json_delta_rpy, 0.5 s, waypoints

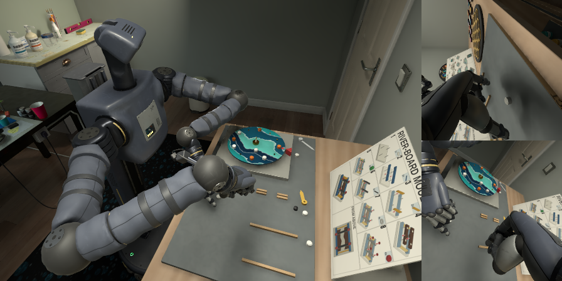R 506 -212 186, 0 0 -100, 34 94 0, 0, tips 21 44 80, 17 48 124, 6 44 75, -10 40 66, -23 39 60. L 422 -112 55, 70 8 -71, -12 99 0, 68, tips 15 9 124, 15 -104 124, 6 -44 74, -10 -40 66, -21 -39 59. Base. Camera 609 -623 742, -28 72 -64, 95 32 -5

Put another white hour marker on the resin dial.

{"right": {"position": {"x": 0.0, "y": 0.2, "z": 0.0}, "thumb": {"thumb_x": 0.0, "thumb_y": 0.1, "thumb_z": -0.2}, "index": {"index_x": 0.1, "index_y": -0.4, "index_z": -0.1}, "middle": {"middle_x": 0.0, "middle_y": 0.0, "middle_z": -0.1}, "ring": {"ring_x": 0.0, "ring_y": 0.0, "ring_z": -0.1}, "little": {"little_x": 0.0, "little_y": 0.0, "little_z": -0.1}}, "left": {"position": {"x": 2.5, "y": 1.2, "z": -7.1}, "rotation": {"roll": -5.0, "pitch": 10.3, "yaw": 5.0}, "grip": 0.32, "thumb": {"thumb_x": 1.1, "thumb_y": -25.7, "thumb_z": -16.2}, "index": {"index_x": 0.8, "index_y": 25.6, "index_z": -16.5}, "middle": {"middle_x": 0.0, "middle_y": 0.1, "middle_z": -0.2}, "ring": {"ring_x": 0.0, "ring_y": -0.1, "ring_z": 0.1}, "little": {"little_x": 0.2, "little_y": 0.0, "little_z": 0.0}}}
